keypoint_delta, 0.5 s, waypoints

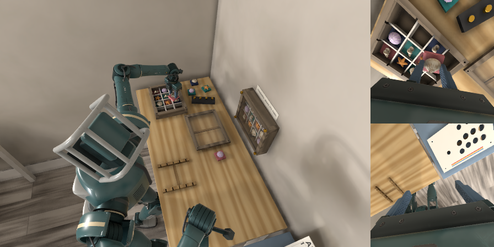R 47 859 192, 0 100 0, -4 0 -100, 110. L -74 1074 1093, -2 100 7, 70 6 -71, 39. Base. Camera 1180, 0 78 62, 100 0 0

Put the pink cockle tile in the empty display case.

R500500500 L501514570471500500526498512
